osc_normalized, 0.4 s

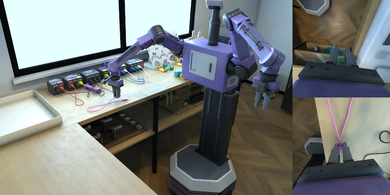R 504 -387 48, -5 -2 -100, 24 -97 0, 15. L 330 486 276, 0 0 -100, 0 100 0, 24. Base. Camera 1337 915 801, -57 -69 -45, -77 64 0

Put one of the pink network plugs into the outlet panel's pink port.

[0.112, 0.137, -0.105, -0.001, 0.003, -0.330, 1.00, 0.000, 0.000, 0.000, 0.000, 0.000, 0.000, 0.49, 0.000, 0.000, 0.000]
